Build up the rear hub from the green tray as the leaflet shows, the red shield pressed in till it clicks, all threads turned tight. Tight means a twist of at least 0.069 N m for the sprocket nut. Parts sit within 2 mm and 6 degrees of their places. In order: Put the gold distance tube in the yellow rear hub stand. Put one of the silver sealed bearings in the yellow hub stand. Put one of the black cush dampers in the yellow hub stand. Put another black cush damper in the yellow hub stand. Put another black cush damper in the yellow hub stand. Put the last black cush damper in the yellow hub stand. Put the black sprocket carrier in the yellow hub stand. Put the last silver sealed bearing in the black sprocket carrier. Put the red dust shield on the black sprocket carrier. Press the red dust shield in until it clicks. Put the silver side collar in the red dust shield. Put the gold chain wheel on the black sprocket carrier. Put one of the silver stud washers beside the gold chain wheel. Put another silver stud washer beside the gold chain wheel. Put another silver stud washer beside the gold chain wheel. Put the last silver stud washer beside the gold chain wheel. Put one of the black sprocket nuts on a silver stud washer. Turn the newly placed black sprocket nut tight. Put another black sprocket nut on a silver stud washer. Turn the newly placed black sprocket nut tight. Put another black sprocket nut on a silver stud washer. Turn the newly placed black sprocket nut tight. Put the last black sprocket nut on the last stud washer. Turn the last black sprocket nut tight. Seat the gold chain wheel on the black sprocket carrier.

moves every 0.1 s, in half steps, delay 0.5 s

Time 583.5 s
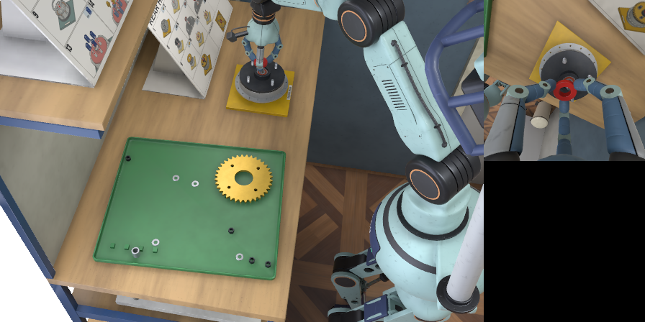C554 R516782541499600499512501599032t500477647i521513646m479512646e567689477

hold
hold
hold
hold
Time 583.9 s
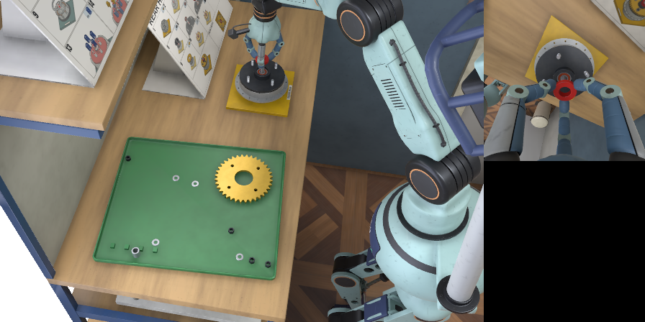C554 R517783543499600500513500599032t500477647i521513646m479512646e567690478

hold
Ri490494496
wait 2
R500502500
R501504499
hold
R501504499499500501500
R501508499
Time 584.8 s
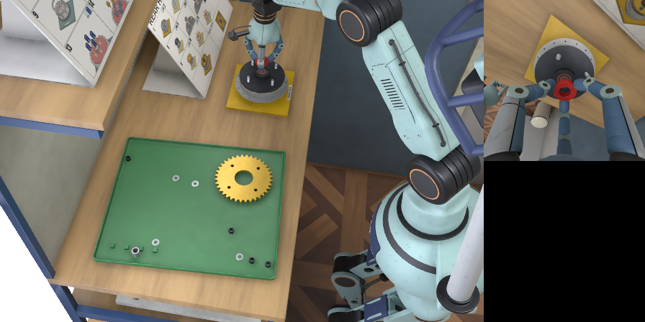C554 R517784543499600500513500599032t500477647i521513646m479512646e567690479

R501514501
R500522500
R500528500
R500524500
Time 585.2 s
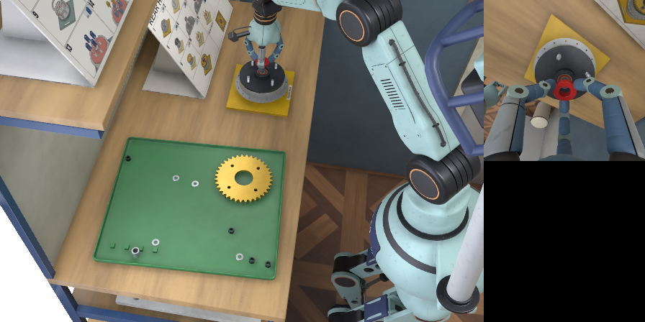C554 R517785543499600500513500599032t500477647i521513646m479512646e567690479

R500518500
R500510500
hold
hold
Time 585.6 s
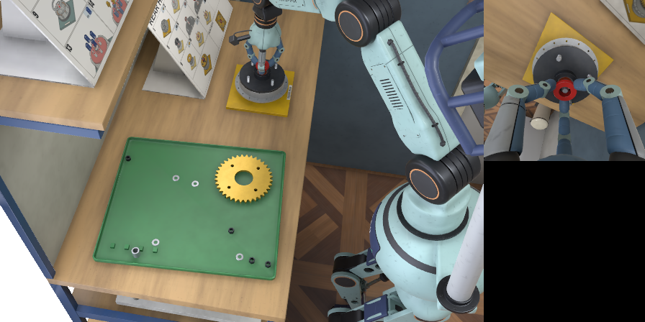C554 R517789543499600499513501599032t500477647i521513646m479512646e567691479

hold
Ri490494496m510494496
hold
hold
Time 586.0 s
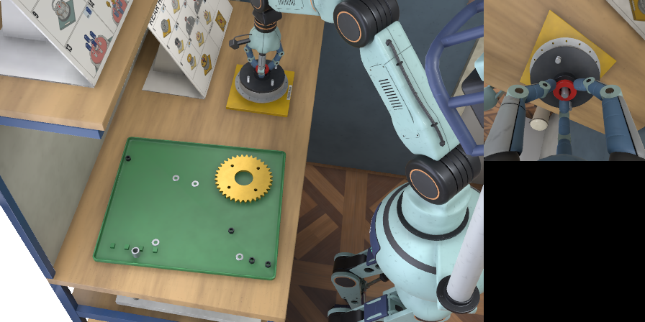C554 R517791543499600499513501599031t500477647i521513646m480512646e566692480

hold
R501504501
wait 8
R503504500
hold
hold
hold
Rt500510496m509494497
hold
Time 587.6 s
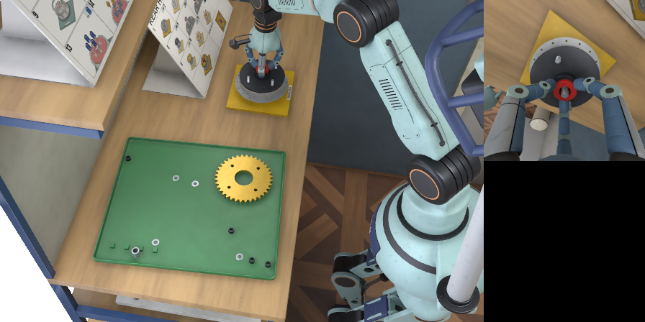C554 R517791543499600499513501599031t500477647i522512646m480511646e566692480

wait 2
Rt500505498i494497498m504497499
Rt500499500i499500500m501500500
R501502501t500498500i502501500m498501500
Rt500496500i504502500m496502500
Rt500494500i505504500m494503500
R500502500t500494499i506505500m495503500
Rt500496500i502502501
Rt500499500
hold
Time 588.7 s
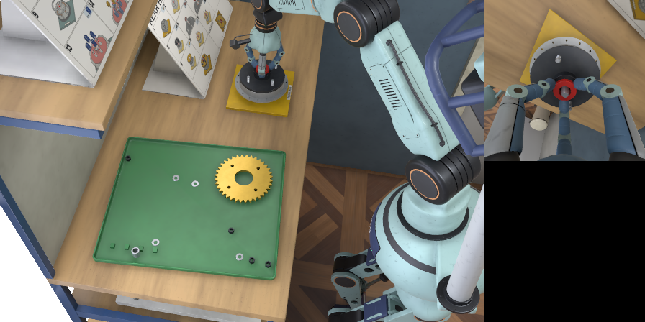C554 R518791543499600500513501599034t500475647i523512646m479512646e566692480

Ri499499500
hold
hold
R500494500
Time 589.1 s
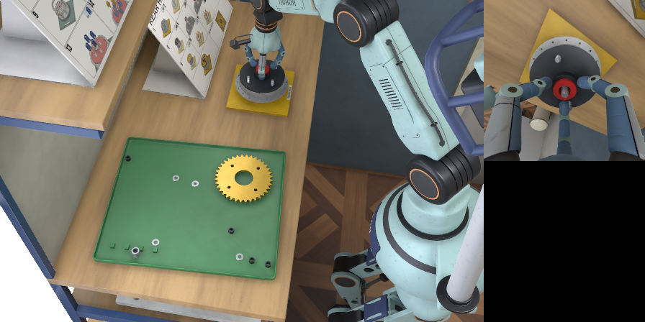C554 R518792543499600499513501599047t500469646i528516646m474515646e566692480

R499488501
R499484501
R497486500
hold
R500498500
Rt500506500i494497500m504497501
Rt500512500i489494500m510494501
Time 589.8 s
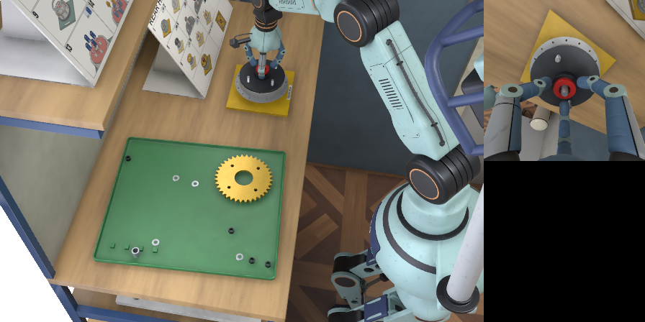C554 R517790543499600499513501599046t500469647i527516647m473516646e566692480

Rt500512500i489494500m510494500
Rt500503499i498499499m503499499
Rt500505498i493496497m507496497
Rt500503500i497498500m504498500
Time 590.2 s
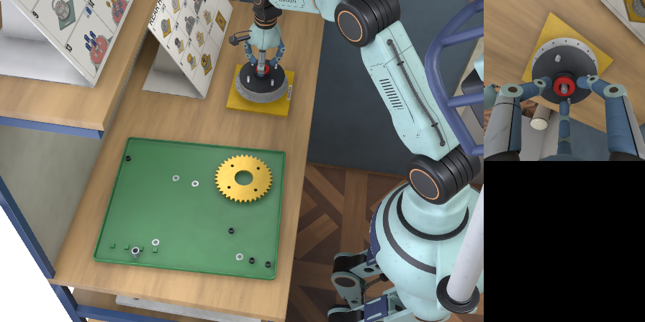C554 R517788543499600499513501599046t500469647i527516647m473516646e566692480

Rt500504500i495497499m504497499
Rt500505498i494496497m506496497
Rt500499500i501500500m499500500
Rt500502499i498499499m503499499
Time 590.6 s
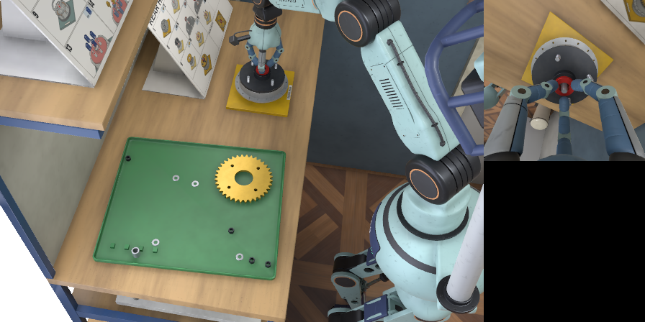C554 R517788543499600499513501599025t500480647i518510647m482510647e567692480

Rt500504499i495498499m505498499
Rt500507497i491495496m509495496
hold
R500502500t500495503i505503503m494503503
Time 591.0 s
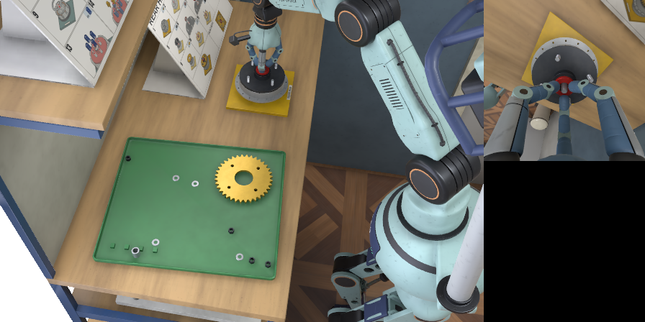C554 R517788543499600499513501599016t500484646i513508645m486508645e566692480

R500504500t500493503i507504503m492504504
R500510500t500493504i508505504m491505505
R500512500t500497501i504502502m496502502
R500518500t500499501i502501501
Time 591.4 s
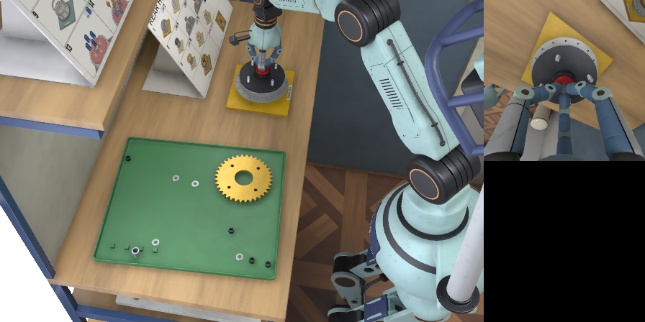C554 R517788543499600499513501599006t500488644i509505644m491505643e566692480

R500524500
R500528500i502501501
R500532500
R500534500m497502502
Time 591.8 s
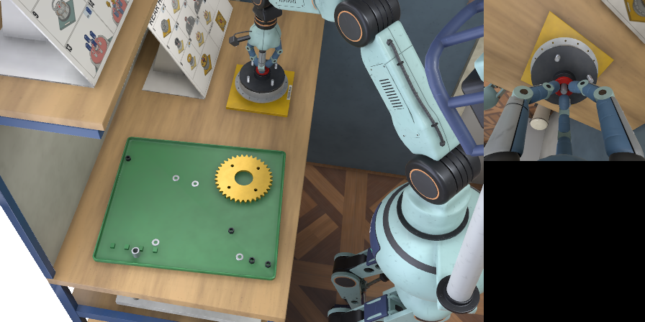C554 R517789543499600499513501599016t500483646i514508646m486508646e566692480

Ri503500502
R500530500i502500501m498501501
R500520500t500502499i497497499m503498499
R500504500t500506498i493495497m507495497
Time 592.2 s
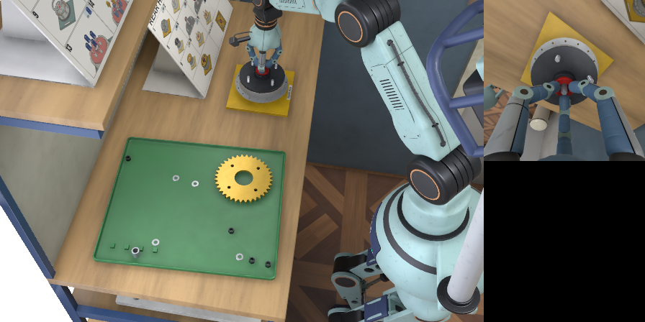C554 R517789543498600500513500599016t500484646i514509646m486508646e566692480

R500488500i492495496
R500478500t500505498m506496497
R500478500t500495502i505503503m495503503
R500488500i507504504
hold
Rt500498501m497502501
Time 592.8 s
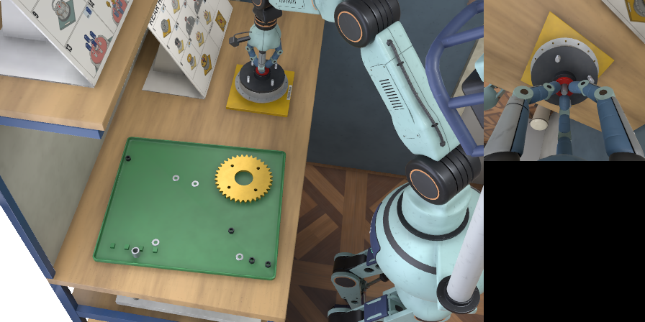C554 R517789543499600499513501599013t500485645i512508645m488507645e566692480

hold
hold
hold
hold
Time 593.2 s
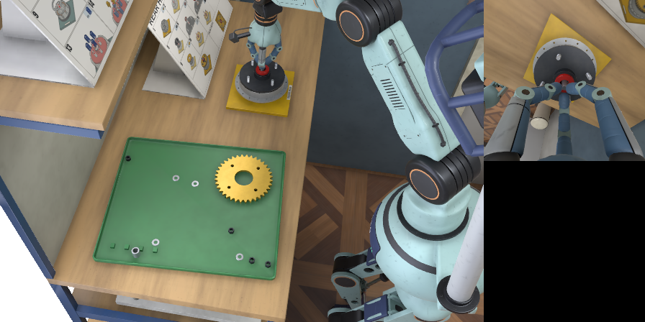C554 R517786543499600499513501599012t500485646i512507646m488507646e567691479

R494492490t500494500i505503500m495503500
R486486475500502500500
R473490452500506500500
R459498429501508499500
R445500407501510499500
R439500391500512500500
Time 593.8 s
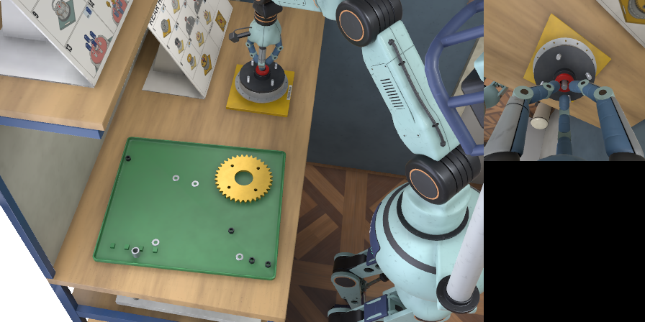C554 R517785543499600499513501599018t500483647i515509647m485509647e567691479

R438500387500516500500
R436500388500520500500
R435502387497522500500
R436500388497524500500
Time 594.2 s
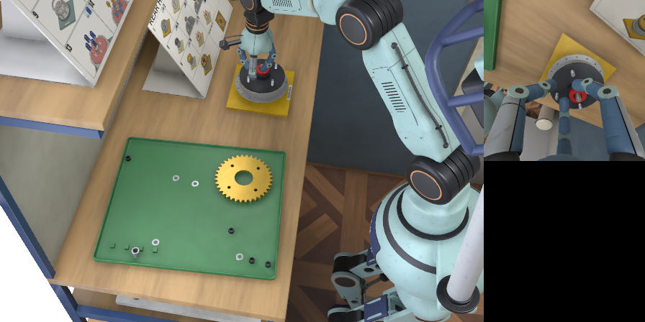C554 R510784530499600500517500598029t500477647i519511647m480511647e566687473

R433500385500526500500
R435500387500528500500
R435502387499530501500
R436502388499530501500
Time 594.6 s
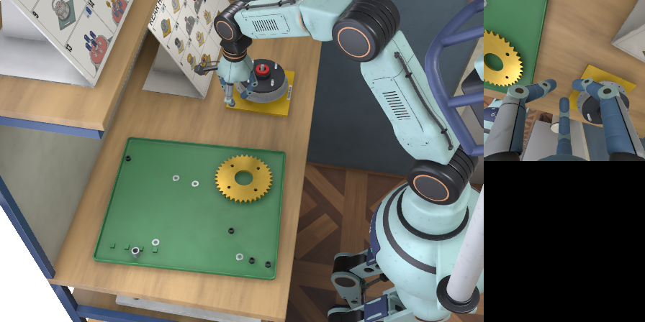C554 R496784505499600501530499595030t500477647i520512647m480511647e562684461

R435500387499530501500
R433500385500530500500
R436502388500528500500
R435502390499524501500
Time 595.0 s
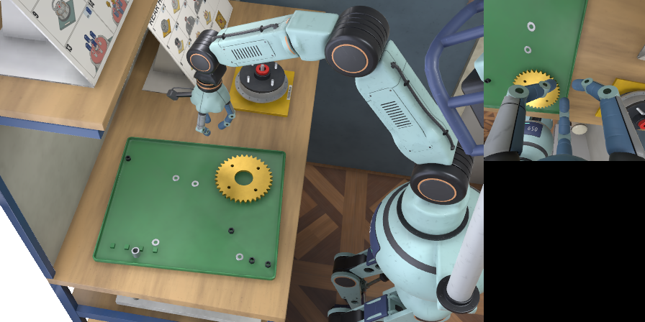C554 R482784479500600501549500587030t500477647i520512647m480511647e557684452

R433500385499522501500
R436500388500520500500
R435502387500518500500
R435502390499514501500
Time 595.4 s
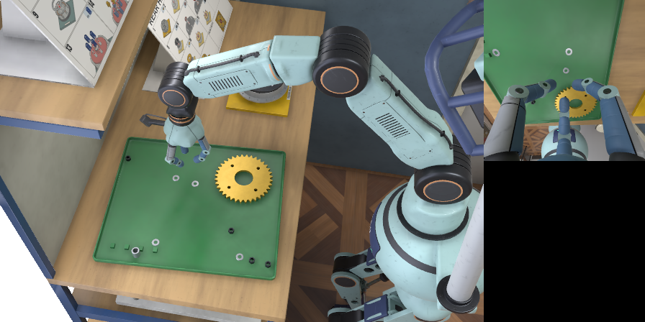C554 R468784454500600501567499574030t500477647i520512647m480512647e550689442

R444502403499512501500
R455504422499510501500
R467518444
R479536468500502500500
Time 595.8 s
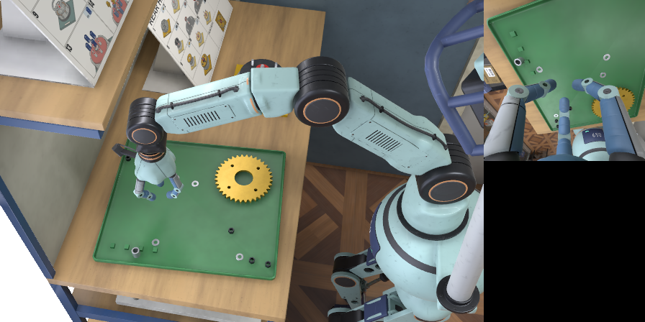C554 R454784428500600501579499562030t500477647i520512647m480512647e540698432

R491554487500502500500
R497566497
R499554501
R499534501
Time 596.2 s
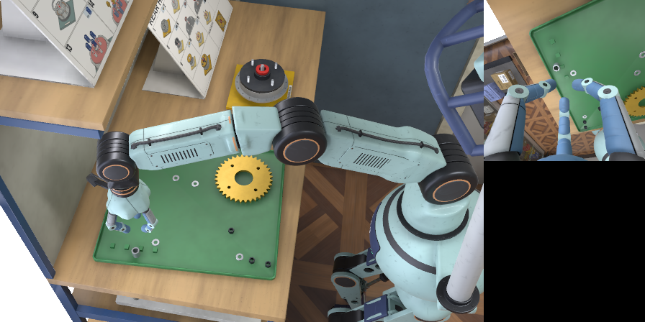C554 R443785408500600500584500555030t500477647i520512647m480512647e530714422

hold
R501504501
hold
R500500500
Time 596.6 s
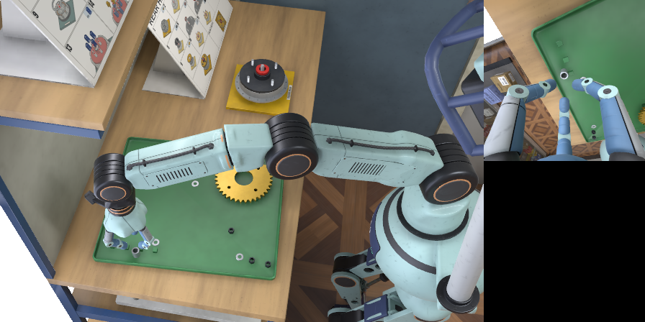C554 R442797405501600500584499554030t500477647i520512647m480512647e527723419

hold
hold
hold
R500504500
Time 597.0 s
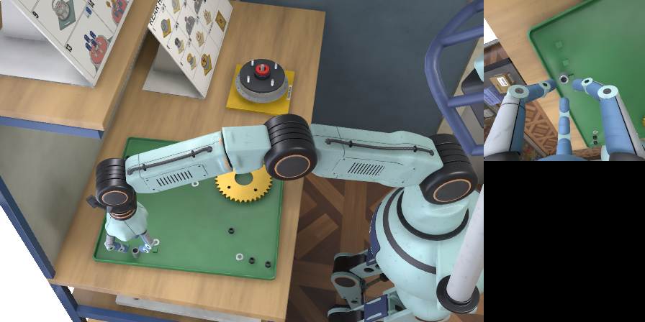C554 R442800405500600500584500554030t500477647i520512647m480512647e526724419

R497510500
R496520501
R496528501
R497532500
R499530499500500503500
R500524500
R500512500
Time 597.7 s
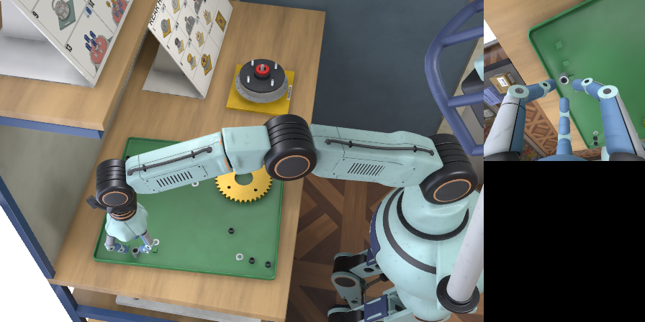C554 R441801405500600500584500554030t500477647i520512647m480512647e526724419

R500506500
hold
Rt500505500i496497500m505497500
hold
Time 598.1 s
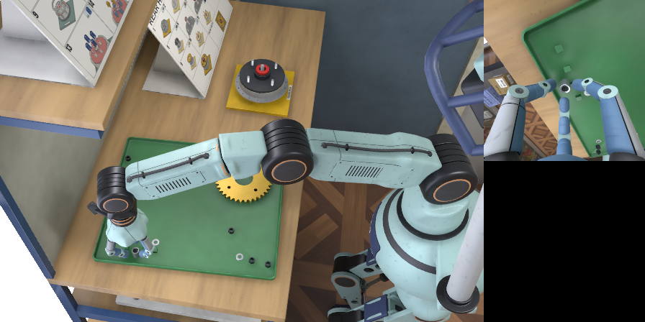C554 R441807405500600500584500554030t500477647i520512647m480512647e525727419

Rt500505500i495497500
Rt500505500i495497500m505497500
Rt500505500i495497500m505497500
Rt500505500i495497500m505497500
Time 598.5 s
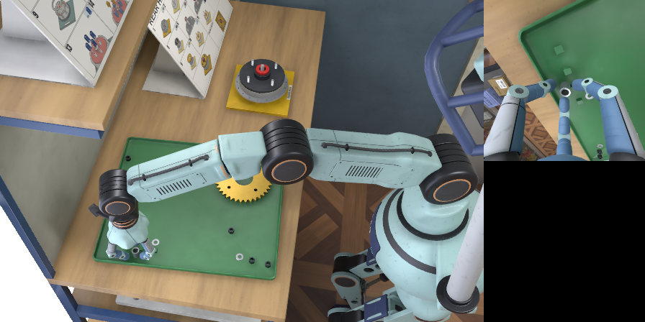C554 R441809405499600500584501554030t500477647i520512647m480512647e525727419

Ri499500499m501500499
Rt500504498i494497497m506497497
Rt500507496i490495494m510495494
Rm511494494
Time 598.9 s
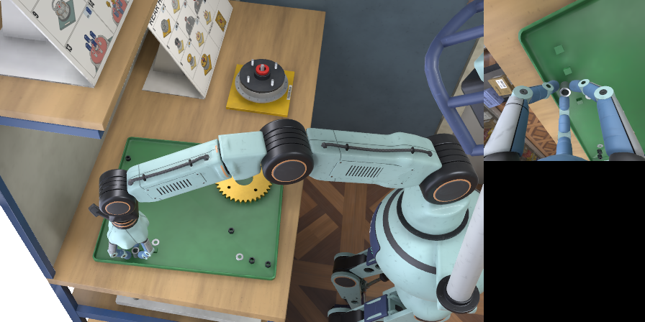C554 R441809405499600500584501554019t500483647i515509647m485509647e525727419

hold
Rm510495495
hold
hold
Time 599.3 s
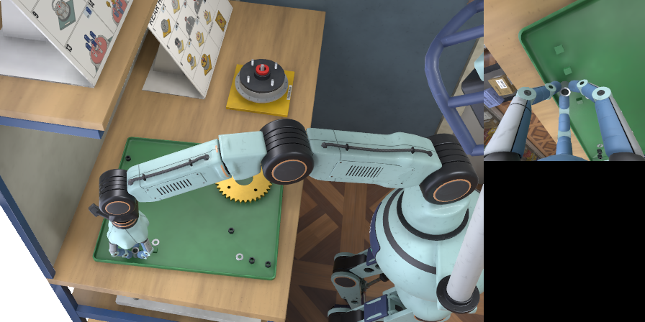C554 R441809405499600500584501554015t500486647i514508647m486508647e525727419

R500482500
R503460503
R510430518
R520406535500502500500
R536398559499504499500
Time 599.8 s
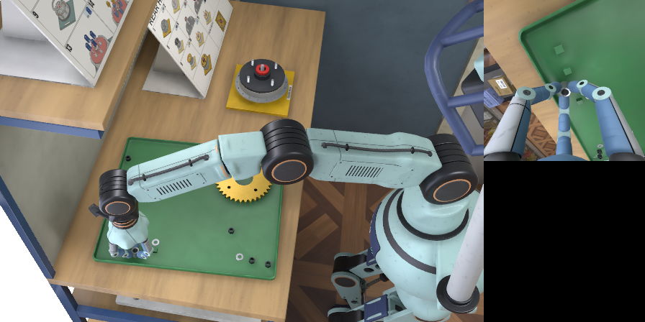C554 R441809405499600500584501554013t500486646i513508647m487507647e525727419

R547408581500506497500
R556438597501508499500
R561468606500508500500
R564486609500510500500
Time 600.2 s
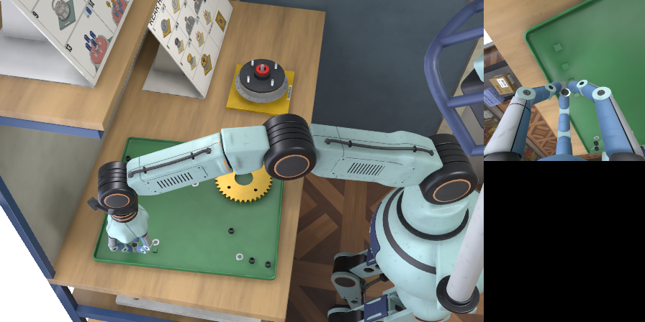C554 R441801407499600500584501554013t500486646i513508647m487507647e527722420

R565496613501512499500
R565500613501512499500m510497495
R563500610500514500500
R565500613500518500500
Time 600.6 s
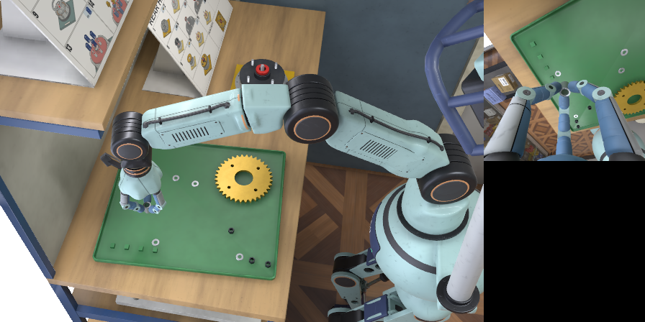C554 R451782424499600500587501550013t500486646i513508647m487507647e537702429

R565500613501518499500
R564498612501518499500
R563500610501520499500
R561500609501520499500
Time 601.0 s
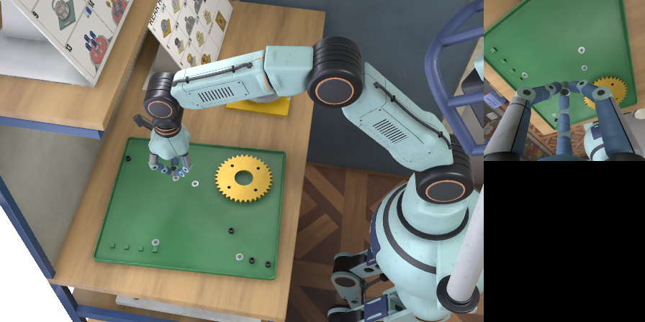C554 R465780448499600500590501543013t500486646i513508647m487507647e547690439

R564500609500518500500
R564500612500516500500
R564500612501514499500
R563500610501512499500
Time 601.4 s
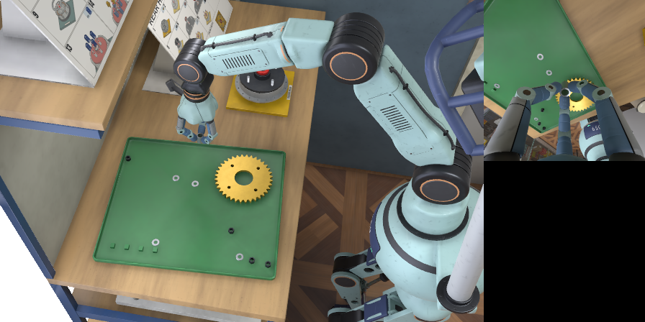C554 R479780474499600500595501530013t500486646i513507647m487508646e556684449

R564500609501512499500
R563500610501510499500
R561500609500508500500
R552500592500506500500
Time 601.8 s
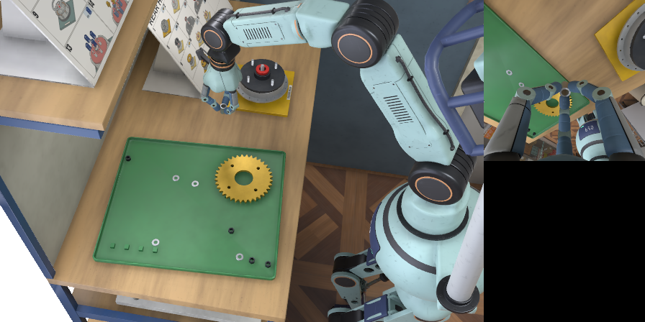C554 R492780499499600500599501516013t500486646i513507647m487508646e561683458

R543500576503506500500
R531500553
R519500531
R509500513
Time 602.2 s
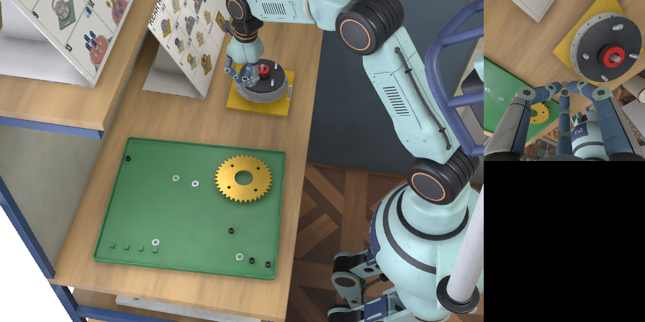C554 R506780524499600500600501507013t500486646i513507647m487508646e565685468

R501502504
R499508501i490496495m509496496
R499512499
R499508499
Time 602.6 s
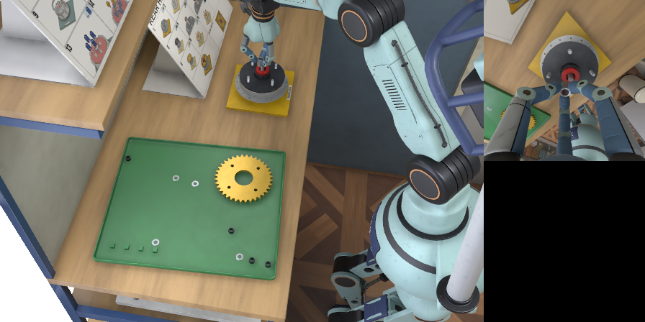C554 R516780541499600500600501503013t500486646i513507647m487508646e568689477

hold
hold
hold
hold
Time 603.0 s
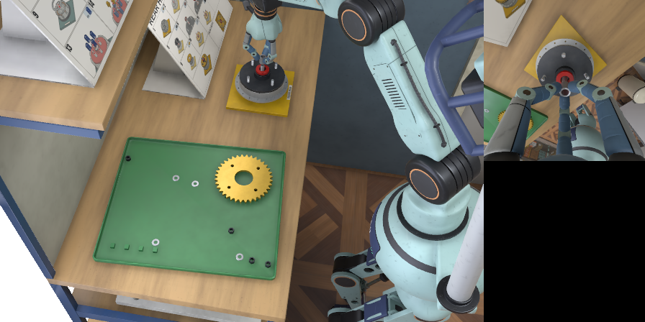C554 R517781543499600501600501503013t500486646i513508647m487508646e568689478

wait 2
R500502500497502497500
R501504499498502494500
R500506500499500496500
R500508500
R500512500
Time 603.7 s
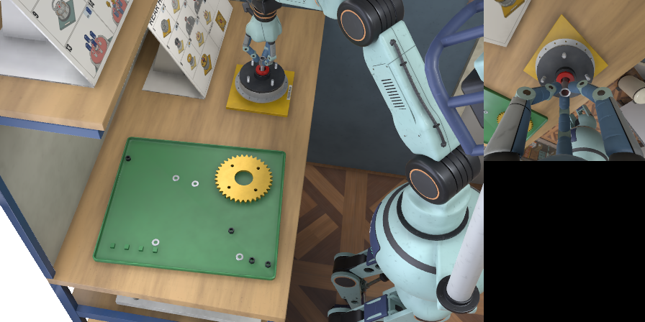C554 R516782543499600501600501503013t500486646i513508647m487508647e567690478

R500516500
R500514500
R500508500
hold
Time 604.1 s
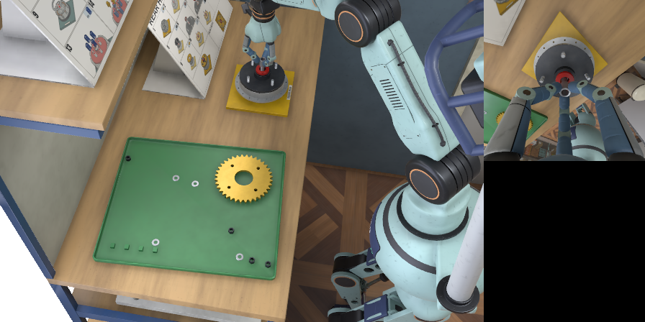C554 R517783543502600500600498503013t500486646i513508647m487508647e566691479

hold
hold
hold
hold
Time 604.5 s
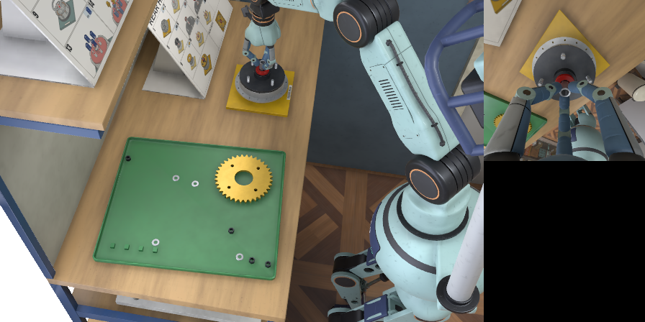C554 R517786543502600500600498503013t500486646i513508647m487508647e566692480

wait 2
R501500501
R503500500500498500500
R501502499
R500502500
R500504500
R500506500
R500508500
R500508500
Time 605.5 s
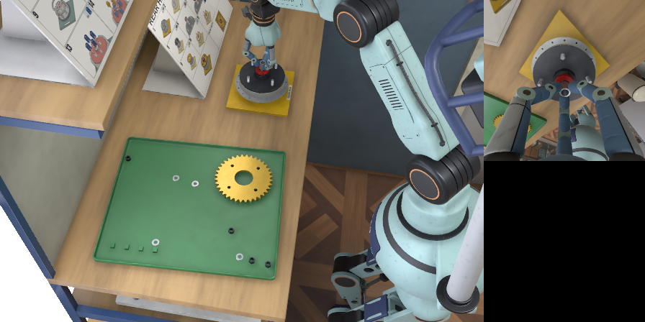C554 R517786543502600500600498503013t500486646i513508647m487508647e566692480

R500506500
R500506500
Ri491494495m510497495
R500502500
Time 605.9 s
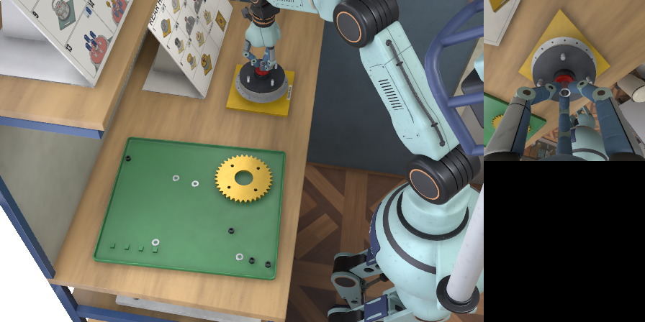C554 R517787543502600500600498504013t500486646i513508647m487508647e566692480

hold
hold
Rt500504498i493496497m508497497
Rt500501499i497499499m503499499
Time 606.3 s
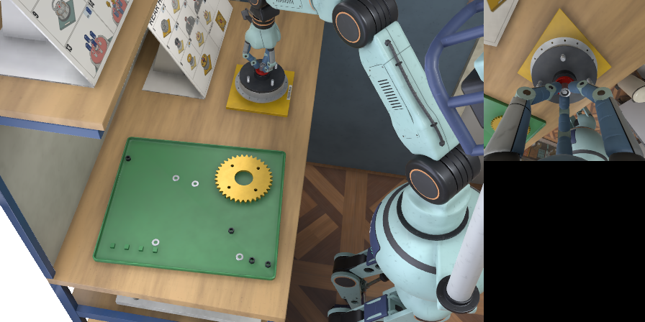C554 R517789543502600500600498504013t500486646i513508647m487508647e565693480

Rt500499500i501501500m499501500
Rt500497500i503502500m497502500
Rt500495500i504502500m496502500
Rt500496500
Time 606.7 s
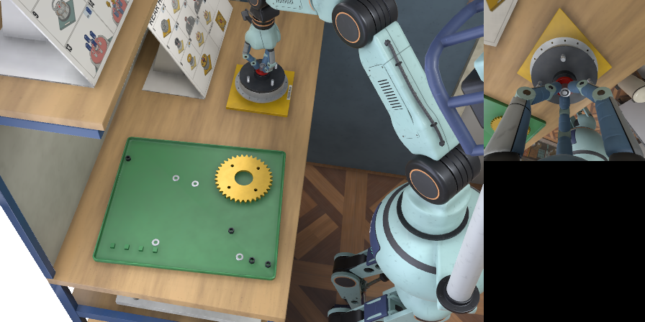C554 R517789543502600500600498504013t500486646i513508647m487508646e565693480

Rt500497500i502501500m498501500
hold
Rt500499500
hold
